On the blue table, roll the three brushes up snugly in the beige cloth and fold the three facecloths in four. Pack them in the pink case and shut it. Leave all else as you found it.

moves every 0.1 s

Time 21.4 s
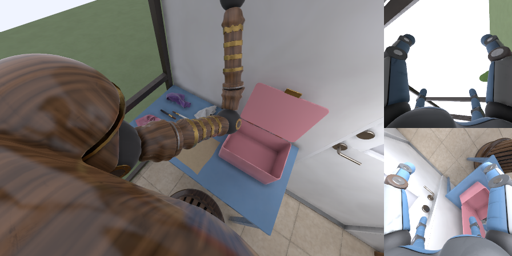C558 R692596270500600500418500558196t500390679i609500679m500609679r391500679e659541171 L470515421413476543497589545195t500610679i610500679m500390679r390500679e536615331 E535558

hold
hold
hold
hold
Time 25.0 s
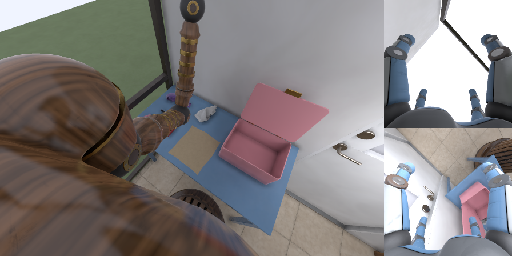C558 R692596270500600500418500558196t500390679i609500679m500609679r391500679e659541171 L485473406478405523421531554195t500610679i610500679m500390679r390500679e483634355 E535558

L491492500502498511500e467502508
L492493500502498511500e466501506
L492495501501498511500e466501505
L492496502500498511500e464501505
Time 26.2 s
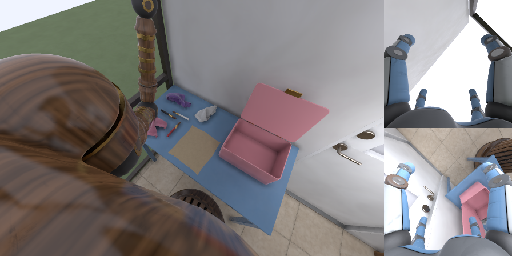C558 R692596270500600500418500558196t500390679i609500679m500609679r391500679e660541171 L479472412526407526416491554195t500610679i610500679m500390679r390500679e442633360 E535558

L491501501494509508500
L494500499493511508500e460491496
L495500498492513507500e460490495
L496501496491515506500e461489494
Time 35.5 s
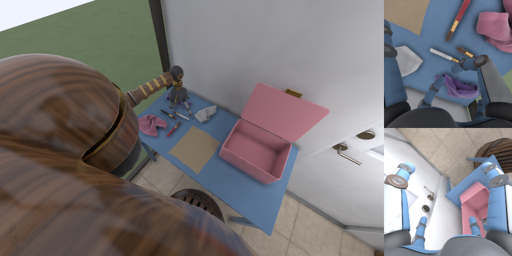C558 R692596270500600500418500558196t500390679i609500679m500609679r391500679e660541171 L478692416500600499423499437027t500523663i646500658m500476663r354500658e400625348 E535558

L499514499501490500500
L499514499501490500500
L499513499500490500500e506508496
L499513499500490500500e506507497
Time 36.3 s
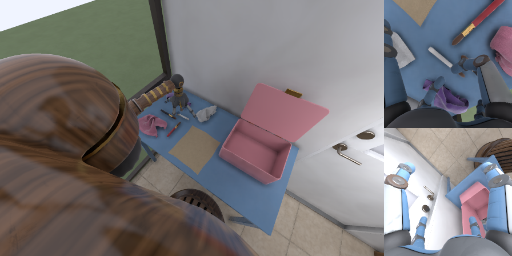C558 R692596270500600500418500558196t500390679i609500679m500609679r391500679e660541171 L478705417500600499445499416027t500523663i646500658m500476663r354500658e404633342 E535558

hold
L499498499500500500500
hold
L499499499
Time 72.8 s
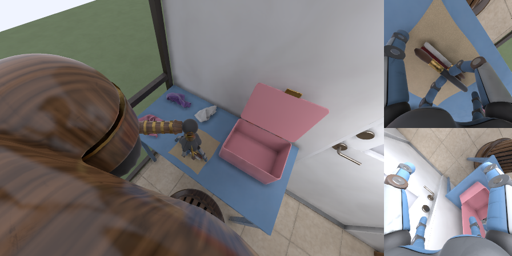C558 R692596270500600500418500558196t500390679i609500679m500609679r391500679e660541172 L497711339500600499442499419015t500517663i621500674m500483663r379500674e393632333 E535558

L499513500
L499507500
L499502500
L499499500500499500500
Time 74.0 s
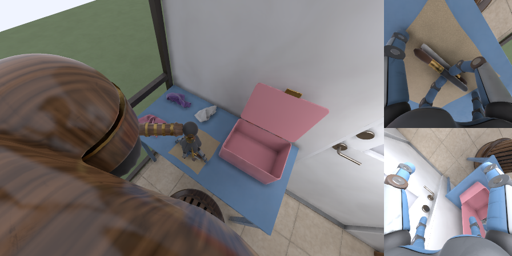C558 R692596270500600500418500558196t500390679i609500679m500609679r391500679e660541172 L497716339500600499442499418014t500517663i621500674m500483663r379500674e394634332 E535558

hold
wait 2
Lt500498499m500503498
Lt500499500m500501500
Lt500501500m500499500
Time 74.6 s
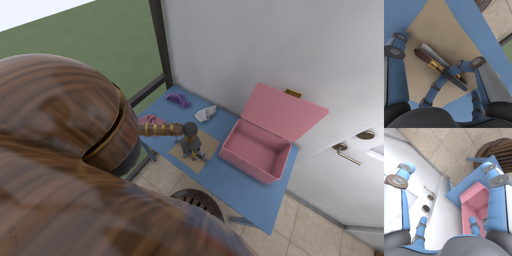C558 R692596270500600500418500558196t500390679i609500679m500609679r391500679e660541172 L497716339500600499442499418015t500517663i621500674m500482663r379500674e394634332 E535558

Lt500502500m500498500
Lt500502499m500497500
Lt500502499
Lm500498500
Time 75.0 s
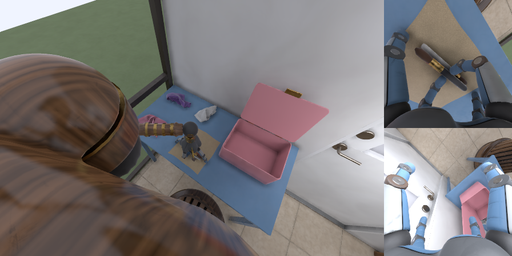C558 R692596270500600500418500558196t500390679i609500679m500609679r391500679e660541172 L497716339500600499442499418020t500520663i621500674m500480663r379500674e394634332 E535558

hold
hold
hold
hold
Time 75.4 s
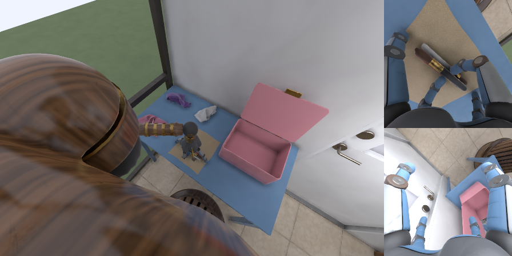C558 R692596270500600500418500558196t500390679i609500679m500609679r391500679e660541172 L497716339500600499442499418022t500521663i621500674m500479663r379500674e394634332 E535558

hold
hold
hold
hold
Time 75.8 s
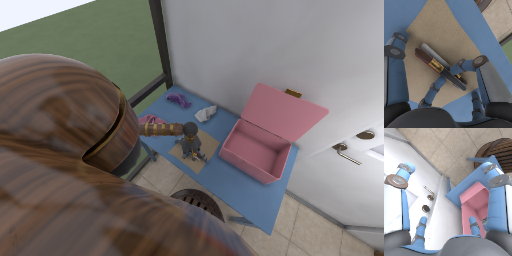C558 R692596270500600500418500558196t500390679i609500679m500609679r391500679e660541172 L497716339500600499442499418022t500521663i621500674m500479663r379500674e394634332 E535558

L499494500t500506500i509500495m500494500r491500495
L499488500t500509500i515500491m500489500r485500491
L499486499i516500489m500492500r485500490
L499486499i514500490r487500491
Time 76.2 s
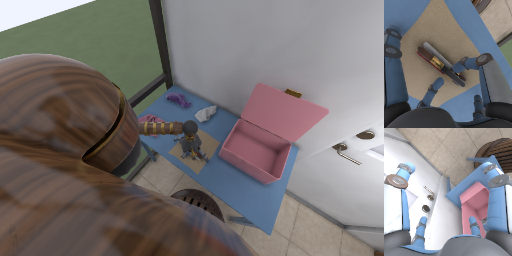C558 R692596270500600500418500558196t500390679i609500679m500609679r391500679e660541172 L497712339500600499442499418038t500529663i634500667m500471662r366500666e393633333 E535558

L498486499500501500500i510500492r490500493
L495485499500504500500i507500495r493500495
L490482500500509500500i504500497r496500497
L485479500500513499500
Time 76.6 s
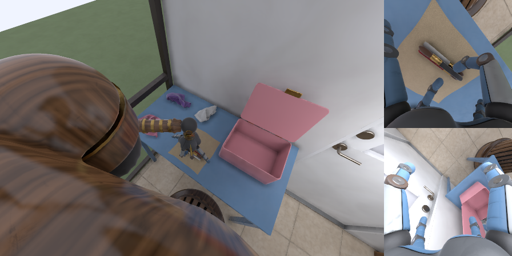C558 R692596270500600500418500558196t500390679i609500679m500609679r391500679e660541172 L495706339500600500437500422040t500530663i646500658m500470663r355500658e391629335 E535558

L482479498500515499500
L483480498500515500500i501500499
L490487499500509500500i502500498
L496495500
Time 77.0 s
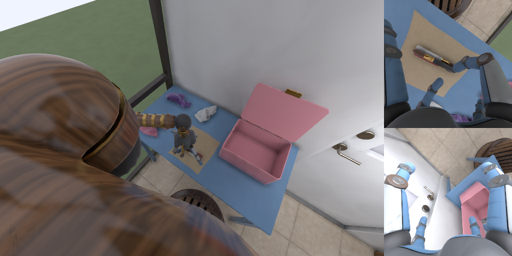C558 R692596270500600500418500558196t500390679i609500679m500609679r391500679e660541172 L489698339501600500423501436040t500530663i644500660m500470663r355500659e385619339 E535558

Li503500497
hold
hold
hold
Lt500503503m500497503
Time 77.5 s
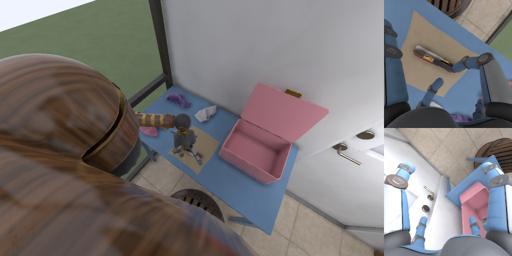C558 R692596270500600500418500558196t500390679i609500679m500609679r391500679e660541172 L489698339500600500423500436040t500530663i644500660m500470663r355500659e385619338 E535558

Lt500519512m500480513
Lt500546519m500451519
Lt500563513m500433512
Lt500554503m500449503
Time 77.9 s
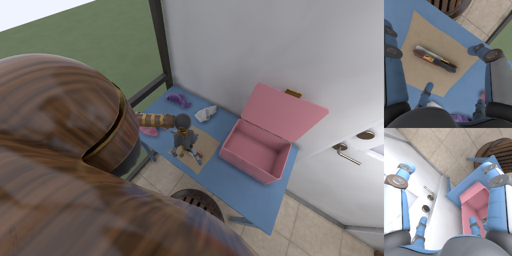C558 R692596270500600500418500558196t500390679i609500679m500609679r391500679e660541172 L489698339500600500423500436155t500587683i644500660m500412683r355500659e385619338 E535558

Lt500531497m500467496
Lt500515497
Lt500507498
hold
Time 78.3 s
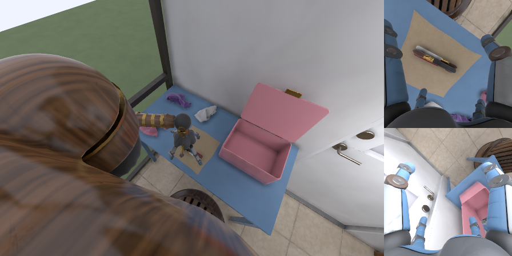C558 R692596270500600500418500558196t500390679i609500679m500609679r391500679e660541172 L489698339500600500423500436195t500610679i644500660m500391679r355500659e385619338 E535558

hold
Ri501500500r499500500 Lt500499500
Ri507500497r493500497
Ri517500492r483500492
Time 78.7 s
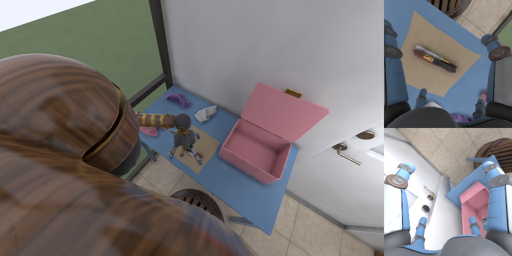C558 R692596270500600500418500558196t500390679i614500677m500609679r386500677e660541172 L489698339500600500423500436195t500610679i644500660m500391679r355500659e385619338 E535558

Ri526500486r474500486
Ri525500485r475500485
Ri519500486r481500486
Ri511500491r489500491
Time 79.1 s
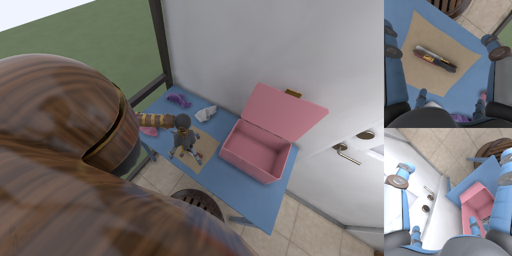C558 R692596270500600500418500558196t500390679i642500660m500609679r358500660e660541172 L489698339500600500423500436195t500610679i644500660m500391679r355500659e385619338 E535558

hold
hold
R481505501t500503500m500497500 L495498501500504500500t500496500i502500498m500503500
R464512503t500509500m500491500 L490497503500508500500t500490500m500509500
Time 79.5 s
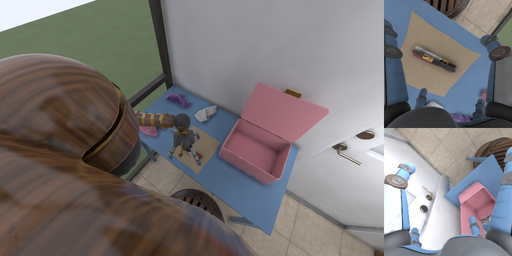C558 R687598271500600500418500558195t500393679i646500657m500607679r354500657e660542171 L488698339500600500420500439194t500607679i643500660m500393679r355500659e384618339 E535558

R457514503t500512500m500489500 L487497503500509500500t500488500m500512500
R457514503t500510500m500489500e500508497 L487496504500508500500t500490500m500511500
R458514504t500507500m500489500e501507500 L488496504500508500500t500493500m500511500
R459514504t500505500m500489500e502509503 L489497503500509500500t500495500m500511500
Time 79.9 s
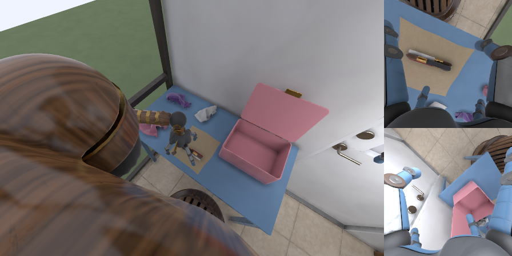C558 R672604272501600500419501558169t500405679i646500657m500594679r354500657e660545169 L484697341500600500414500449168t500594679i643500661m500406679r355500659e380611340 E535558

R459515504t500505500m500489500e502508503 L489497503500509500500t500495500m500511500
R458515503t500506500m500489500e502507503 L489496503500509500500t500494500m500511500
R458514503t500507500m500489500 L488496503500508500500t500493500m500511500
R459514503t500508500m500489500 L488497503499508500500t500492500m500511500
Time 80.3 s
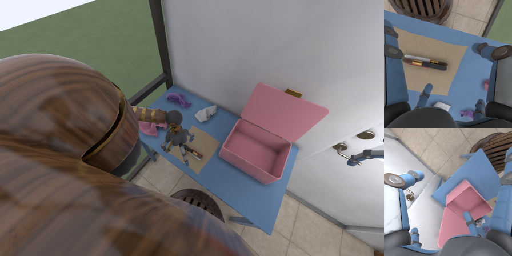C558 R651612274501600500418501558145t500414679i646500657m500578679r354500657e660547170 L478696343500600500407500463144t500585679i643500661m500422679r355500659e377604341 E535558

R459514503t500508500m500489500 L488497503499509500500t500492500m500512500
R459515503t500508500m500489500e505509512 L489496503500509500500t500492500m500512500
R459515503t500508500m500488500e505506515 L489496503500508500500t500492500m500512500
R459514503t500508500m500488500 L488497503500508500500t500492500m500512500
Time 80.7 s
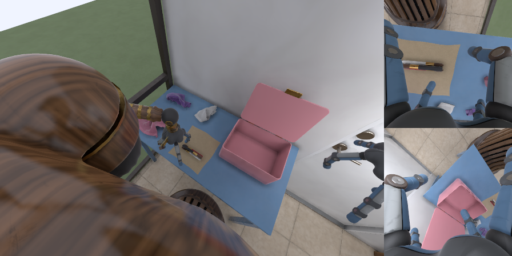C558 R633620276500600500419501558120t500425679i646500657m500564679r354500657e662550175 L473695344500600499403500476119t500575679i643500661m500437679r355500659e374596342 E535558

R459514503t500508500m500488500 L488497503500509500500t500492500m500512500
R459514503t500510500m500487500 L489496503500509500500t500489500m500512500
R459515503t500511500m500487500 L489496503500508500500t500488500m500513500
R460515503t500512500m500487500e506509528 L489496503500508500500t500488500m500513500
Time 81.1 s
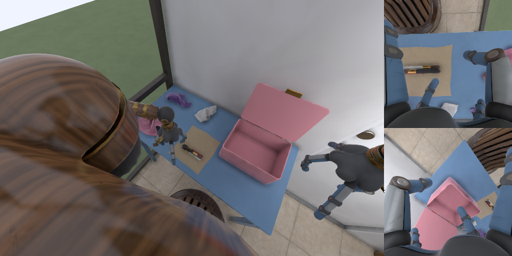C558 R615627278500600500419500558092t500438679i646500657m500549679r354500657e665554185 L469694346500600499401500489090t500561679i643500661m500452679r355500659e371589342 E535558

R460514503t500512500m500487500 L489496502500509500500t500488500m500513500
R459514503t500513499m500487499 L489497502500509500500t500488500m500513500
R459514505t500513499m500486499 L492498501500508500500t500488500m500513500
R460513508t500513500m500494500 L495498499500507500500t500488500m500506500
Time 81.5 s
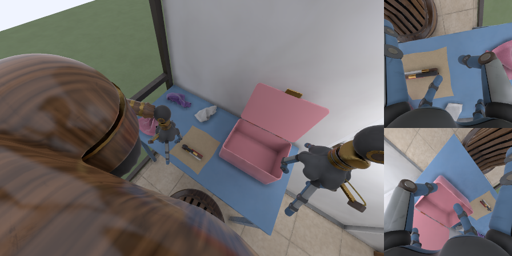C558 R600633280500600500419500558063t500452679i646500657m500535679r354500657e667558201 L465694347499600499400499501062t500547679i643500661m500466680r355500659e369582342 E535558

R461513511t500511500m500495500 L497499497500507500500t500487500m500506499
R461512512t500512500m500497500e497513551 L498500497500508500500t500487500
R460512511t500506500m500498500e494513552 L499501496500508500500t500499499m500504499
R461512512t500505498i498500502m500490496r502500502e490515553 L499501495500507500500t500498498i501500499m500507497r501500501
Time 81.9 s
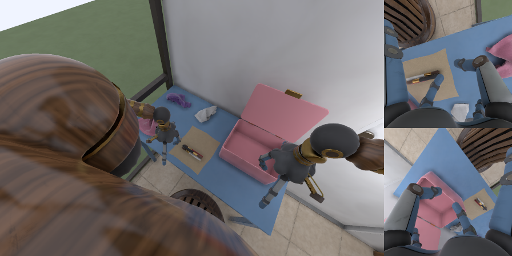C558 R580641286500600499418501558044t500466679i646500657m500529679r354500657e666563224 L464695345499600499401499514044t500535679i643500661m500472679r355500659e370580344 E535558

R461512512t500502500i500500501m500499500r500500501e487516553 L499501495500507499500t500495500i503500497m499500500r499500499
R461511511t500501500m500499500 L499500496500507499500t500496500i503500497m500502499r499500499
R461512511t500507497i496500503m500492496r504500503 L499500496500507500500t500496499i499500500m500504498r503500502
R461512512t500501501i500500499m500502501r500500499 L499500496500507500500t500499500i504500496m500498501r498500498
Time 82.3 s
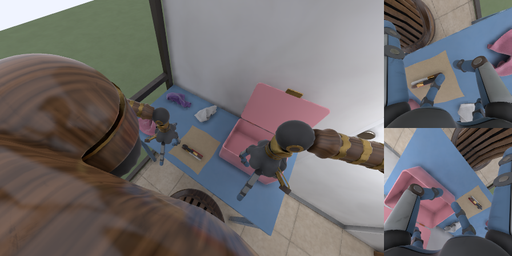C558 R563646292500600499418501558031t500472677i641500662m500522676r359500662e659569248 L464695344500600499403500525034t500530678i639500664m500476677r360500663e370578345 E535558

R461512512t500500501i502500498m500500501r498500498 L499500495500508500500t500499500i505500495m500500501r497500497
R461512512t500503499i503500498m500495498r497500498 L499500495500508500500t500497499i503500497m500503499r498500498
R461512511t500500501i505500495m500502501r495500495 L499500495500507500500t500496499i499500501m500505498r503500502
R462512511t500500501i505500496m500505502r495500496e470516538 L499501495500507500500t500500501i503500497m500496501r497500497
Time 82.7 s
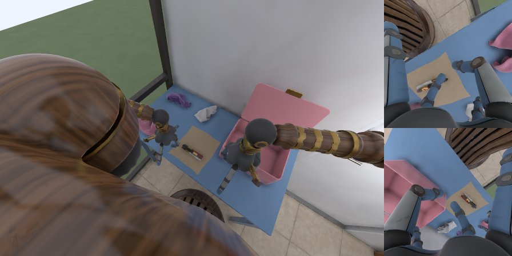C558 R548651297500600499418501558030t500472678i643500661m500522676r357500661e647576268 L463696342500600499406500535030t500527677i637500665m500477677r362500665e372576346 E535558

R461512511e468513537 L499501496501507500500i506500495r490500491
R461512512 L499500496501507500500
R461512511 L500500495500507500500
R462512512m500501500 L500500495500508500500i505500496r495500496
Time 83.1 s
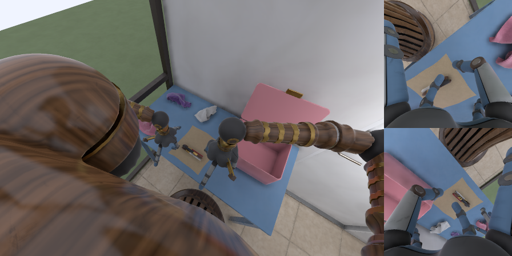C558 R528659303501600499418501558038t500471679i646500657m500528679r354500657e632582285 L463697341500600500411500546037t500528679i641500662m500472678r357500660e373575348 E535558

R462512512 L500500496500508500500i505500496r495500496
R462512511e463511525 L499500496500507500500r497500497
R462512511 L499500495500507500500
R465514510 L500501495500506500500i502500498
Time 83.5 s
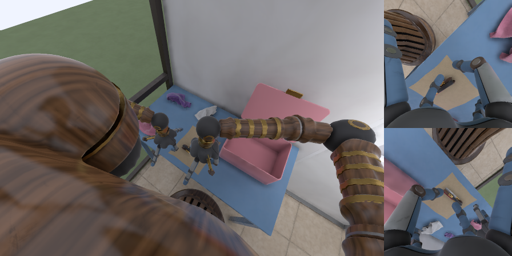C558 R511665309501600499418501558038t500471679i646500657m500529679r354500657e616588296 L463698339500600500417500556037t500528679i644500659m500471678r356500659e375573350 E535558

R478520505 L502503495500504500500
R492527500 L504505496
R499531498e497518495 L505506496i503500497
R499531496e496516496 L504507495
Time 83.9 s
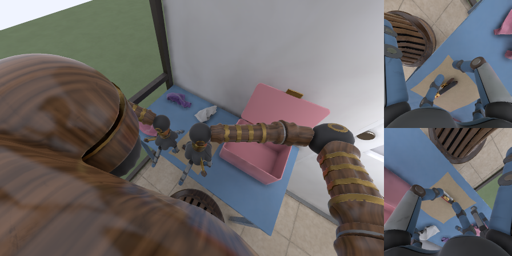C558 R507678310500600499418501558038t500471679i646500657m500529679r354500657e610595298 L464701338500600500419500558037t500528679i644500660m500471678r356500660e376576351 E535558

R498530497e495516496 L503507496
R497531497e495516496 L503507496
R497531497e494518495 L503507496
R498530498e494518495 L504507496
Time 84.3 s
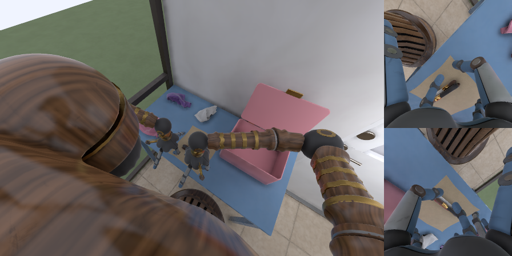C558 R506692309500600499418501558038t500471679i646500657m500529679r354500657e608601296 L466705337500600500418500558037t500528679i644500660m500471678r356500660e378580351 E535558

R498530498 L504506496
R499531497 L504506496
R498531497 L504506496
R498528497 L503506496
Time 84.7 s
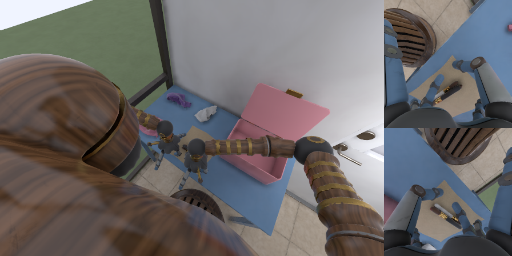C558 R505707309500600499418500558038t500471679i646500657m500529679r354500657e605609294 L467709336500600500419500558037t500528679i644500660m500471678r356500660e379585352 E535558

R499516498 L502503497
R500504499
hold
hold
hold
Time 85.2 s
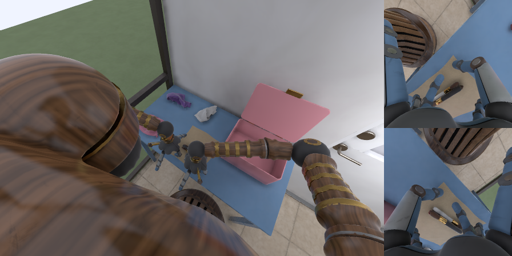C558 R505710309500600500418500558038t500471679i646500657m500529679r354500657e604612293 L468710335500600500419500558037t500528679i644500660m500471678r356500660e379586352 E535558

hold
R500497498e498497503
Re498497503 L501498499
R500497498
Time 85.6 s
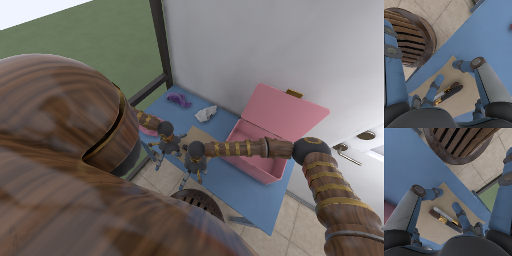C558 R505709309500600500418500558038t500471679i646500657m500529679r354500657e604610293 L468709335500600500418500558037t500528679i644500660m500471678r356500660e379586352 E535558

hold
hold
hold
R500503499 L500502498
R499506499 L501506498
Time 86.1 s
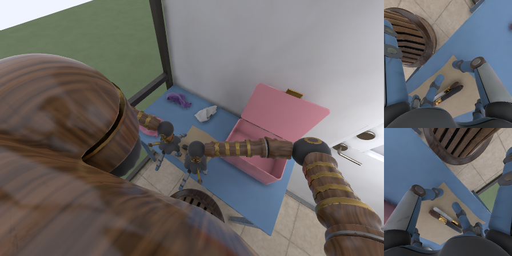C558 R505710308500600500418500558038t500471679i646500657m500529679r354500657e604611293 L468710335500600500418500558037t500528679i644500660m500471678r356500660e380586352 E535558

R499507499 L501507499
R499507499 L501506499
R499507499 L501506498
R499507499 L500506498
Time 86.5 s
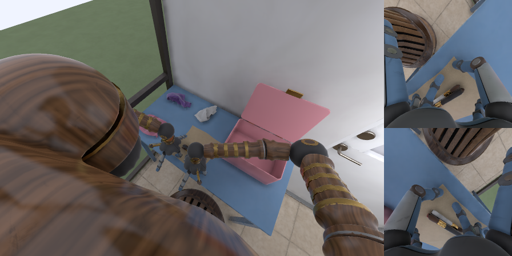C558 R504714308500600500418500558038t500471679i646500657m500529679r354500657e603613292 L468714335500600500419500558037t500528679i644500660m500471678r356500660e381589351 E535558

R500507499 L500506499
R500506499 L500506499
R500503499
L500501498
